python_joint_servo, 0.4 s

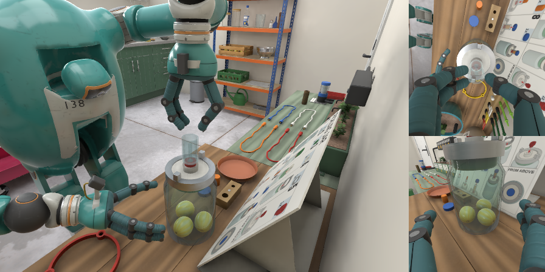R joints 23 50 -50 110 128 4 5, 446 -70 848, 63 75 -18, 77 -64 0, 126, tips 0 -75 145, 12 74 147, -12 74 147. L joints 100 31 -67 75 -86 98 77, 499 4 1041, 0 0 -100, 98 20 0, 25, tips 0 21 143, 12 -21 145, -12 -20 145. Torso joints 483. Base. Camera 740 -313 1221, -49 74 -47, 83 56 2
right.servo_j([0.399, 0.879, -0.872, 1.919, 2.237, 0.066, 0.094])
right.gripper.move(0.126)
right.move_thumb(0.000, -0.075, 0.145)
right.move_index(0.012, 0.074, 0.147)
right.move_middle(-0.012, 0.074, 0.147)
left.servo_j([1.750, 0.533, -1.170, 1.304, -1.509, 1.704, 1.343])
left.gripper.move(0.025)
left.move_thumb(0.000, 0.021, 0.143)
left.move_index(0.012, -0.021, 0.145)
left.move_middle(-0.012, -0.020, 0.145)
torso.move(0.483)
base.move(0.000, 0.000, 0.000)

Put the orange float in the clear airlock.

right.move_thumb(0.000, -0.076, 0.145)
left.servo_j([1.628, 0.739, -1.172, 1.539, -1.527, 1.659, 1.425])
left.gripper.move(0.034)
left.move_thumb(0.000, 0.026, 0.145)
left.move_index(0.012, -0.025, 0.147)
left.move_middle(-0.012, -0.025, 0.147)
